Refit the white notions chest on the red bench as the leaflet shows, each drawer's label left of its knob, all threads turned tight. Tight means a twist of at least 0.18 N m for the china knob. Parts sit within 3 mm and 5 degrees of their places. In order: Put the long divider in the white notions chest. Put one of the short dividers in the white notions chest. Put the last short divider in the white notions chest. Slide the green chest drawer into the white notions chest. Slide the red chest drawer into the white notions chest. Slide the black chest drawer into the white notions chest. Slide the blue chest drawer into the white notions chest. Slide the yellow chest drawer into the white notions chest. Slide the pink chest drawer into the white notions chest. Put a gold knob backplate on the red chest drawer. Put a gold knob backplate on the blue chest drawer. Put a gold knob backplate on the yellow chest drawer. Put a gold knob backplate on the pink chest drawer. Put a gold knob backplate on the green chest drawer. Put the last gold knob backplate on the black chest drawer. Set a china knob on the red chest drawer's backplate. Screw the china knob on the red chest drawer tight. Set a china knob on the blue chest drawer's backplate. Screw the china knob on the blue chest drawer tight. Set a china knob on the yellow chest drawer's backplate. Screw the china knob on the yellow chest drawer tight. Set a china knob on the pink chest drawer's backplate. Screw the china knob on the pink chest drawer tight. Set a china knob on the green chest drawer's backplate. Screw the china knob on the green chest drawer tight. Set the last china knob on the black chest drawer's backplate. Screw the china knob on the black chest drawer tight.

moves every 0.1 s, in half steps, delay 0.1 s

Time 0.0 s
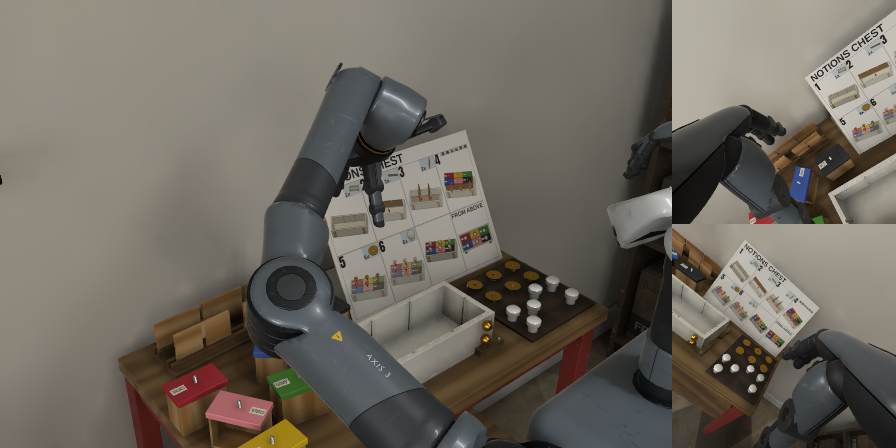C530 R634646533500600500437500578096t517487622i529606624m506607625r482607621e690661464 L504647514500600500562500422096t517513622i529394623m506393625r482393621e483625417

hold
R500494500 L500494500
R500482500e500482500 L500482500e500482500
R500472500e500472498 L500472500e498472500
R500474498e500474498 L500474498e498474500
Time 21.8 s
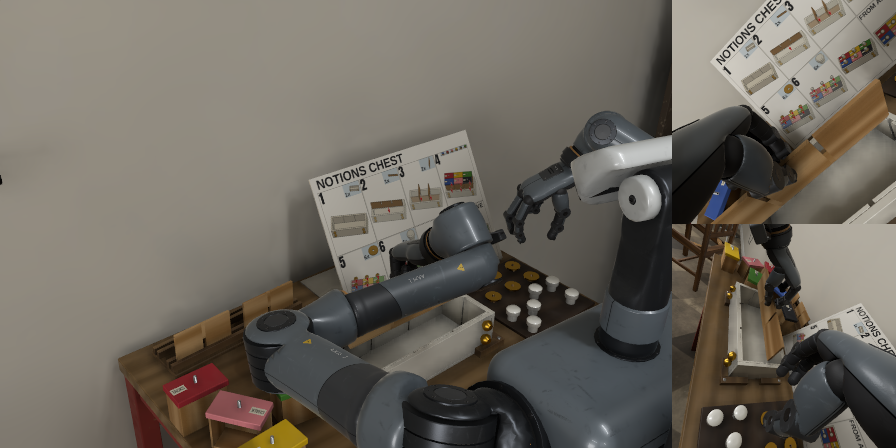C530 R591683554500600500400500495043t517517624i526577625m506577624r487540567e672660495 L532697526493600502553505415000t517460624i524444624m506445624r486457556e478664446

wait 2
Lt503473488i499515494
L500504500
L500512498
L500516498
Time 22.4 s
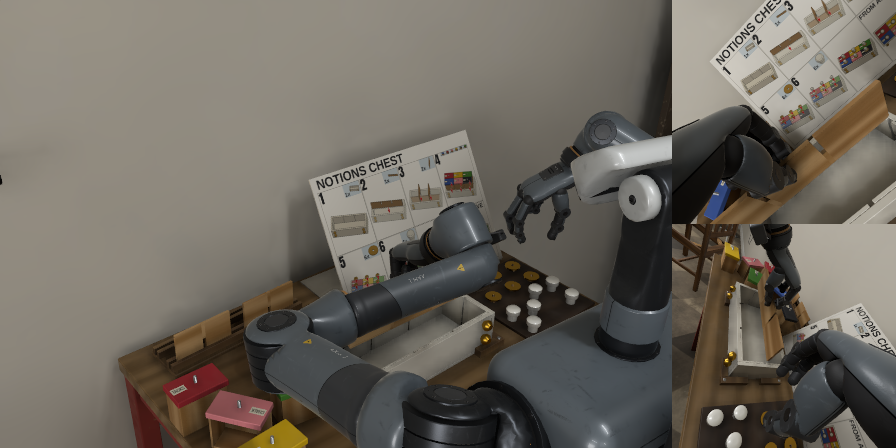C530 R591683554500600500400500495043t517517624i526577625m506577624r487540567e672660495 L532698526494600502553505415000t517460624i524444624m506446624r486457556e478664446

L498514500
L498510500
L500510500500502500500
L502510500
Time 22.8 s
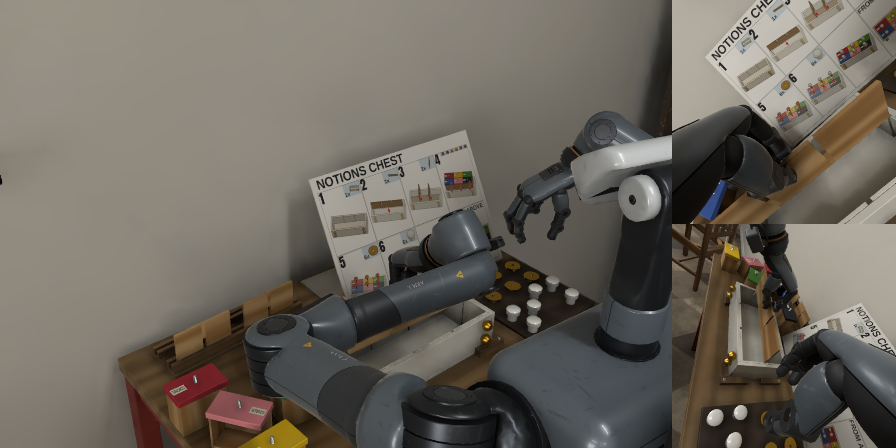C530 R591683554500600500400500495043t517517624i526577625m506577624r487540567e672660495 L531701526494600502553505415000t517460624i524444624m506446624r486457556e478666445

L500508500502500498500
L500506500
L500504498502500498500
L500504498502500498500
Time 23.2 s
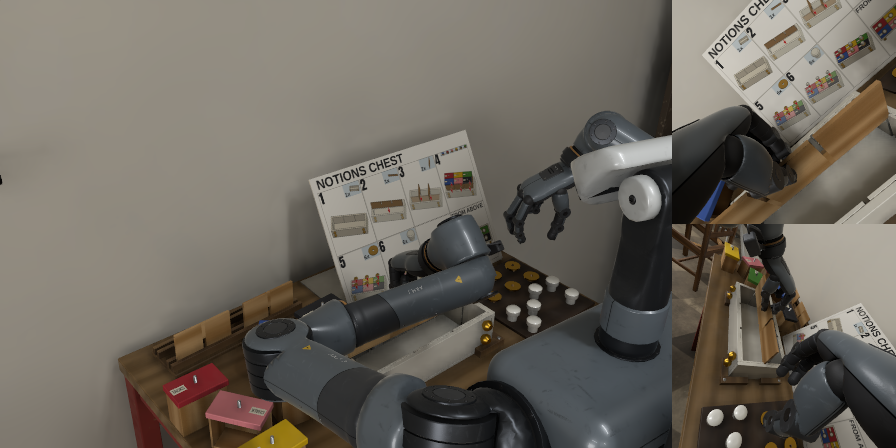C530 R591683554500600500400500495043t517517624i526577625m506577624r487540567e672660495 L532703526495600503552505415000t517460624i524444624m506446624r486457556e477667445

L500506498502500498500
hold
L498500500500500498500
hold
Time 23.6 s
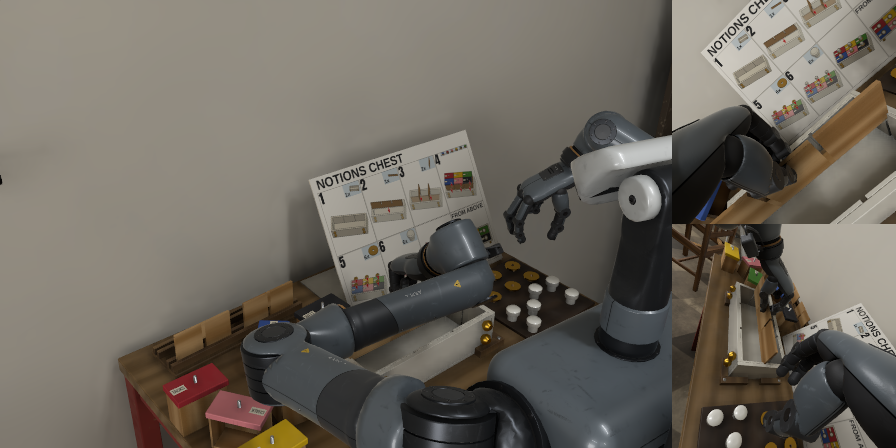C530 R591683554500600500400500495043t517517624i526577625m506577624r487540567e672660495 L532704526496600504552506415000t517460624i524444624m506446624r486457556e477668444

L500500500
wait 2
L500520498m500516490
L500540498
L500550500e500516494
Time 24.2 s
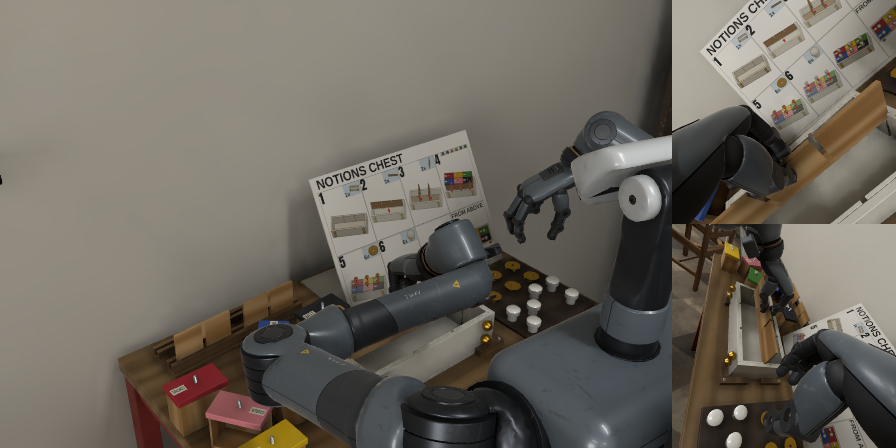C530 R591683554500600500400500495043t517517624i526577625m506577624r487540567e672660495 L532705526496600504552505415000t517460624i524444624m506446624r486457556e477669443

L498554498e500514494
L498546498
L500536500
L500520500
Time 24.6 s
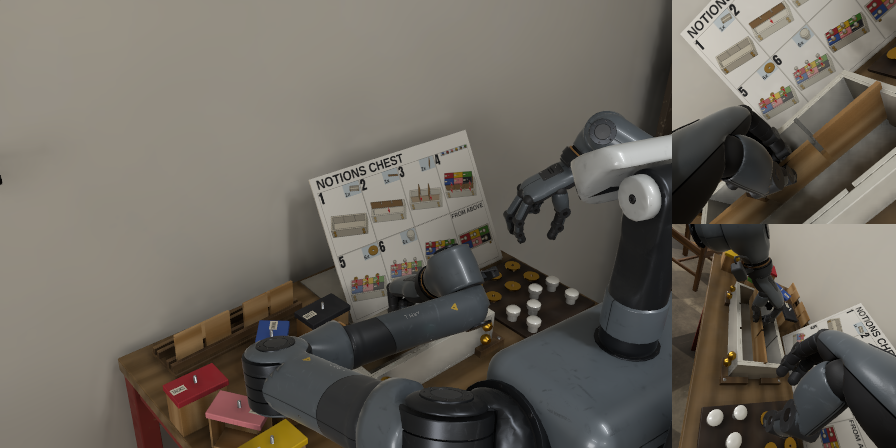C530 R591683554500600500400500495043t517517624i526577625m506577624r487540567e672660495 L531716526496600504552505415000t517461624i524444624m506446624r486457556e477672442

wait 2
Lt502486495i499508497m500508496
Lt499500500i500501500m500501500
L500498500t500501500i500499500m500499500
L500492500t500501500i500498500m500499500
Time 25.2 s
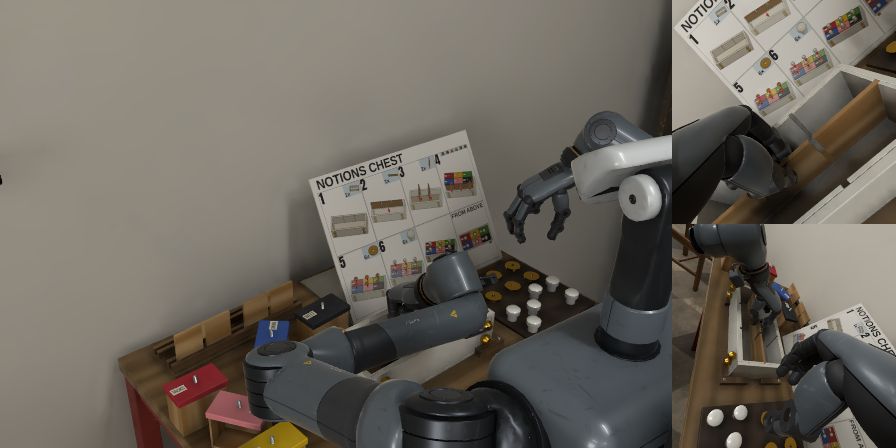C530 R591683554500600500400500495043t517517624i526577625m506577624r487540567e672660495 L531718526496600504552505415002t517462624i524443625m506445625r486457556e477673442

L500474498t500501499i500498499m500498499
L498450500t500502499i500497499m500497499
L488432504t500509499i501492500m500491500r500502504
L470426509500498500500t500512500i501490501m500489501r500503506e486462502
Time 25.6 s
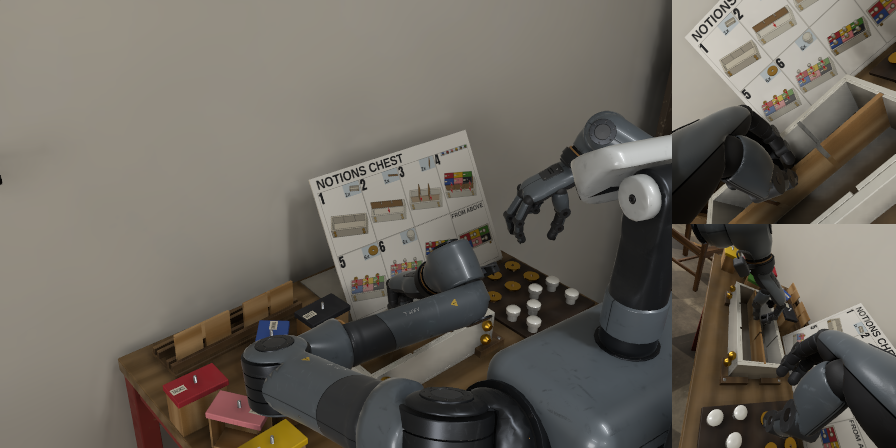C530 R591683554500600500400500495043t517517624i526577625m506577624r487540567e672660495 L531711526496600504552505415007t517464623i525440624m506442624r486457556e477672442

L439450518498496500500t500509501i501493501r500502508
L409480527498494498500t500504500
L397498531498494498500t500501500r500500504
L395502531500494498500r500500503
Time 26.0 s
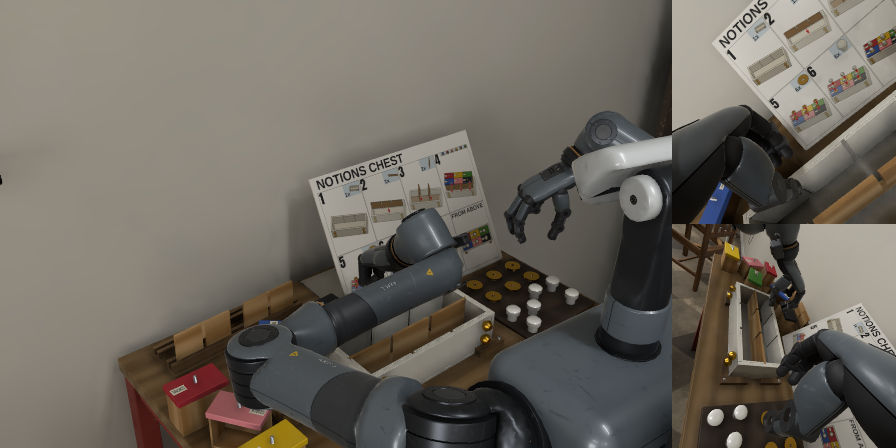C530 R591683554500600500400500495043t517517624i526577625m506577624r487540567e672660495 L516702531497600503555504417026t517474624i525432625m506432625r487460564e472666440

L397500531500494498500
L397498531498494498500e484486486
L397498531500494498500e486484488
L397498531500494500500
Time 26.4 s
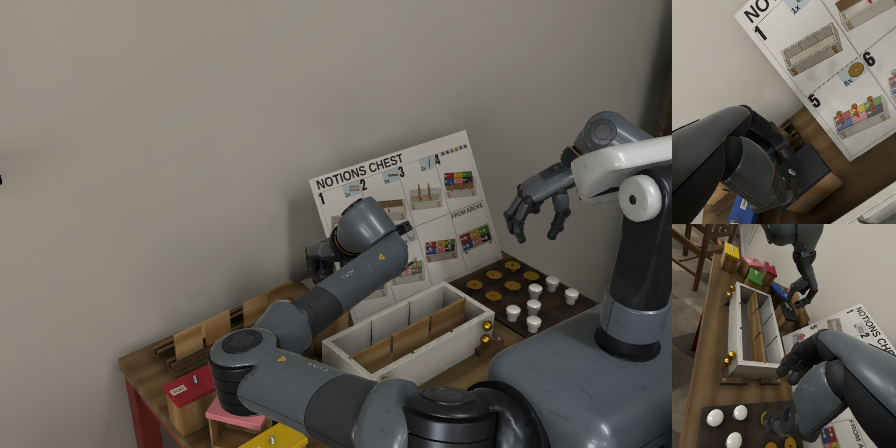C530 R591683554500600500400500495043t517517624i526577625m506577624r487540567e672660495 L493702538499600501559502419026t517475624i525432625m506432625r487460567e468664436

L395498531500494500500
L399498531500494498500
L401502529500494498500
L409508527500494500500
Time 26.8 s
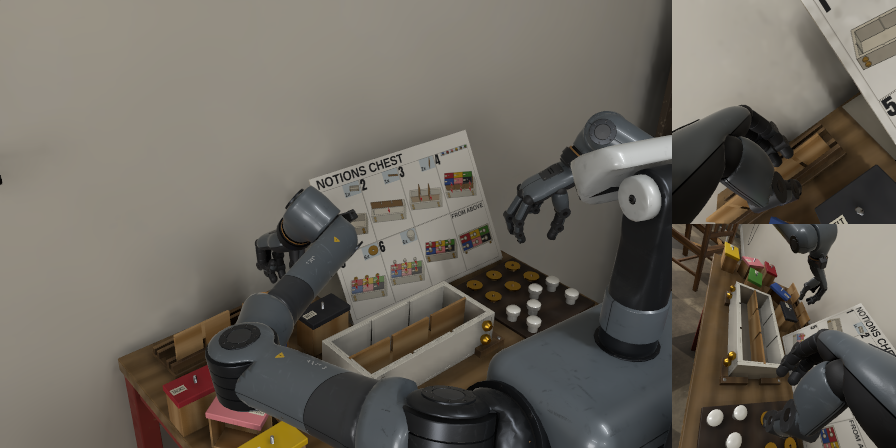C530 R591683554500600500400500495043t517517624i526577625m506577624r487540567e672660495 L471702546500600500562500422026t517475624i525432625m506432625r487460567e467662436

L437522520500496500500
L470534511
L488526502
L498510500
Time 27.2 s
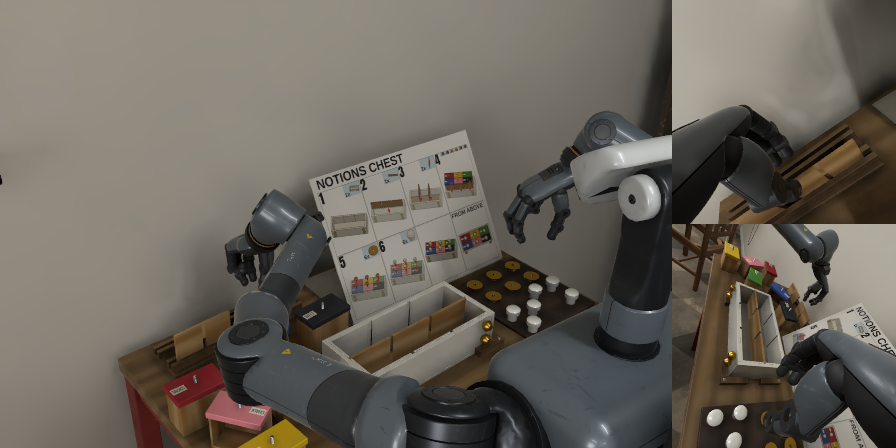C530 R591683554500600500400500495043t517517624i526577625m506577624r487540567e672660495 L459708549501600500564499423026t517475624i525432625m506432625r487460567e470662439

hold
hold
hold
hold
L500522500500498500500e502504500
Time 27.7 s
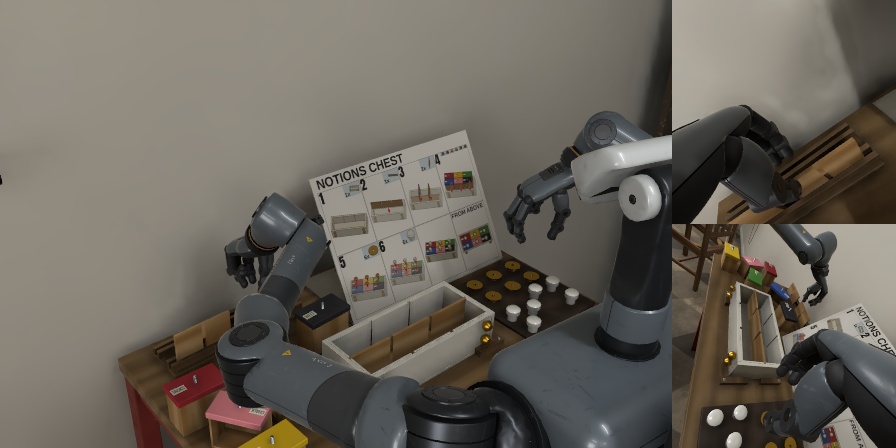C530 R591683554500600500400500495043t517517624i526577625m506577624r487540567e672660495 L459708549501600500564500423026t517475624i525432625m506432625r487460567e470663439

L502542500e504512500
L502548500
L500540500
L500524500
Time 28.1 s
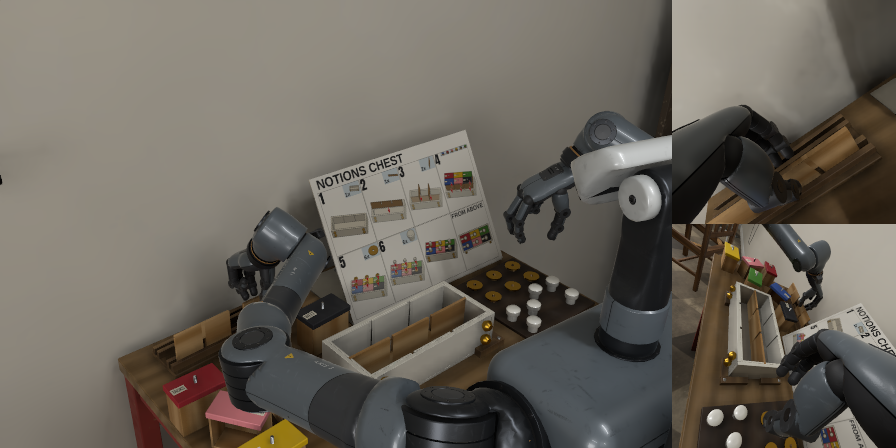C530 R591683554500600500400500495043t517517624i526577625m506577624r487540567e672660495 L459717549501600500565500424026t517475624i525432625m506432625r487460567e471666439

hold
hold
hold
Lt500495500i499506500m500505500
hold
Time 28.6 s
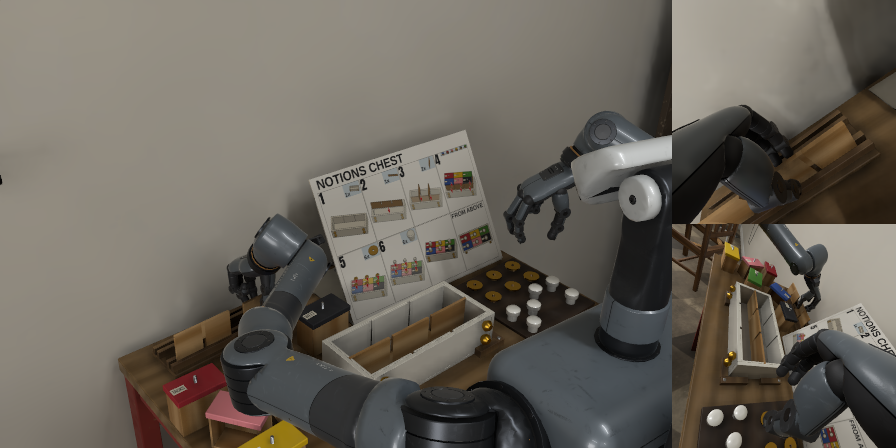C530 R591683554500600500400500495043t517517624i526577625m506577624r487540567e672660495 L459718549501600500565500424026t517474624i525432625m506432625r487460567e471667439

Lt500495500i499506500m500506500
Lt500496500i499507500m500506500
Lt500496500i499506500m500506500
Lt500496500i499507500m500506500
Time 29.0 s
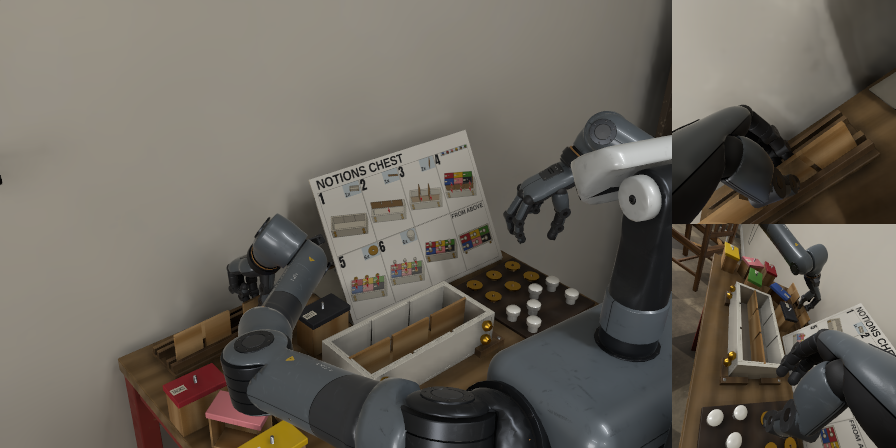C530 R591683554500600500400500495043t517517624i526577625m506577624r487540567e672660495 L459718549501600500565500424012t517468624i525440625m506440625r487460567e471667439

Lt500496500i499507499m500506499
Lt500496500m500506499
Lt500499500i500502499m500502500
Lt501489496i500506498m500504498r500500499
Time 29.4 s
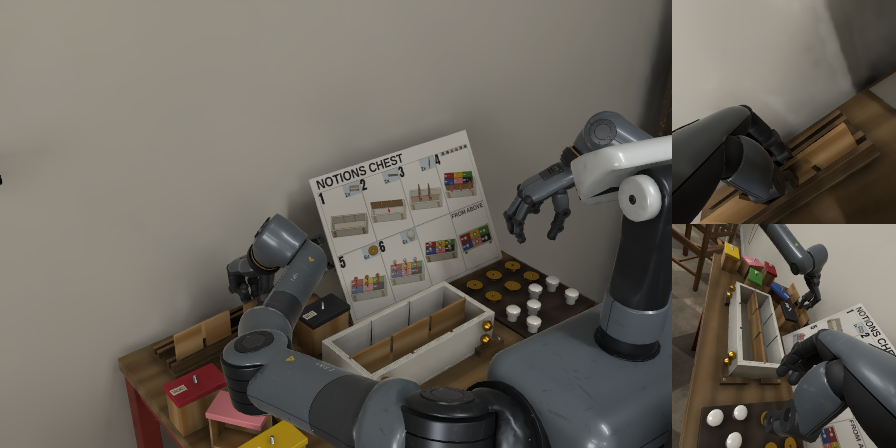C530 R591683554500600500400500495043t517517624i526577625m506577624r487540567e672660495 L459718549501600500565500424003t517466624i524446625m506446625r487460567e471667439

Lt502478491i499511495m500508495r500500497
Lt504471486i499516493m500512492
Lt504473488m500512493r500500497
Lt504473488m500513493r500500497
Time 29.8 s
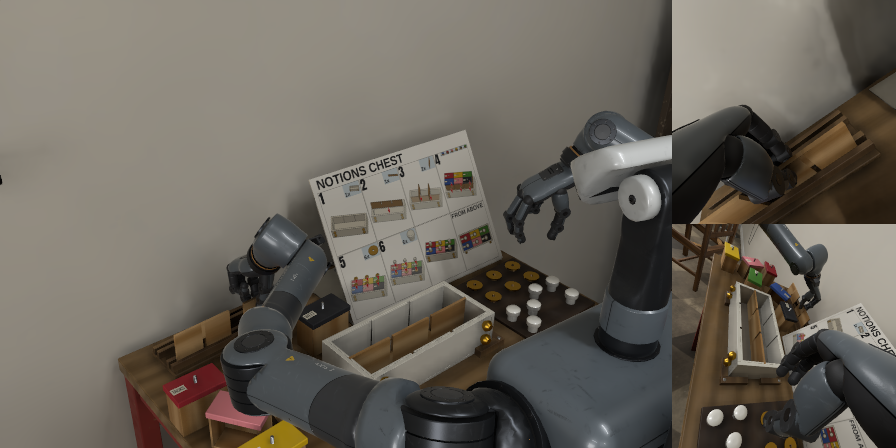C530 R591683554500600500400500495043t517517624i526577625m506577624r487540567e672660495 L459718549501600500565500424000t517463623i524447625m506447624r487460564e471667439

Li499516493r500500497
Lr500500497
hold
L500486498r500499497
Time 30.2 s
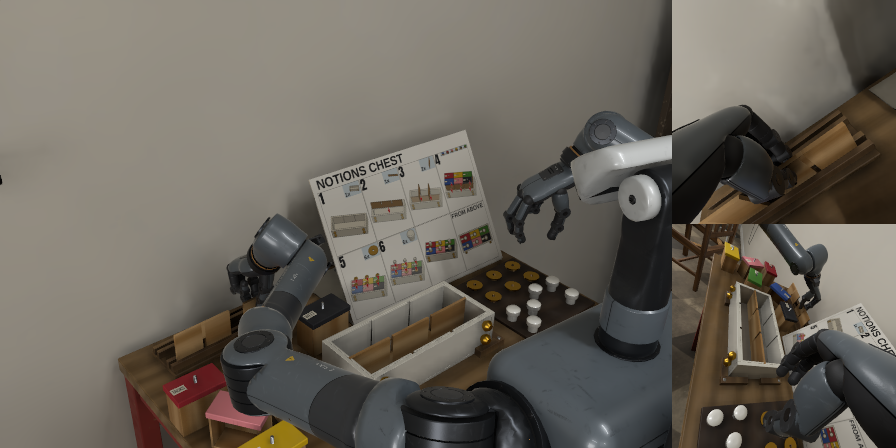C530 R591683554500600500400500495043t517517624i526577625m506577624r487540567e672660495 L459718549501600500565500424000t517463623i524447625m506447624r487460560e471667439

L500462498
L500436500
L500418500r500499498
L504408500500502500500e492456500
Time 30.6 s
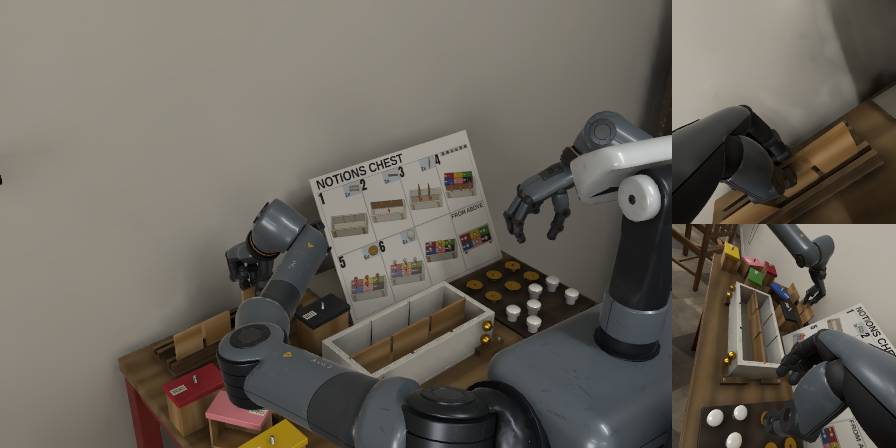C530 R591683554500600500400500495043t517517624i526577625m506577624r487540567e672660495 L459709549500600500565500424000t517463623i524447625m506447624r487459558e470664439

L510408498500506500500
L524426497500514500500
L546466493500526500500
L556490492500534500500
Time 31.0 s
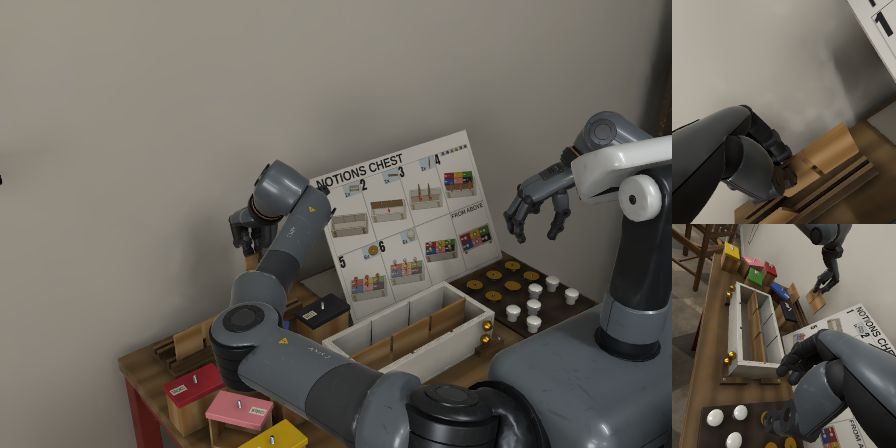C530 R591683554500600500400500495043t517517624i526577625m506577624r487540567e672660495 L463692549500600501558500419000t517463623i524447625m506447624r487458556e468656438

L560500492500538498500
L560500492502538498500
L562500492502538498500
L562500492502538500500
